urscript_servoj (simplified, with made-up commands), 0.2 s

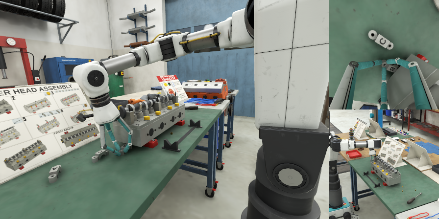R joints 92 13 -106 85 -96 89 -26, 496 -4 796, 1 -28 -96, 17 -95 27, 16, tips 0 -13 198, 13 7 198, -13 7 198. Torso joints 317. Base. Camera 49 368 1083, 53 -82 -23, -84 -54 -4
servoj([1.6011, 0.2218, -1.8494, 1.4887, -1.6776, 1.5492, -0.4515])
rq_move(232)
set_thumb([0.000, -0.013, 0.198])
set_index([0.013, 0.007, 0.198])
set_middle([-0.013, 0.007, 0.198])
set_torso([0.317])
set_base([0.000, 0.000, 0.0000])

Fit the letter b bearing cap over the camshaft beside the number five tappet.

rq_move(254)
set_thumb([0.000, -0.004, 0.196])
set_index([-0.002, -0.001, 0.193])
set_middle([0.002, -0.001, 0.193])
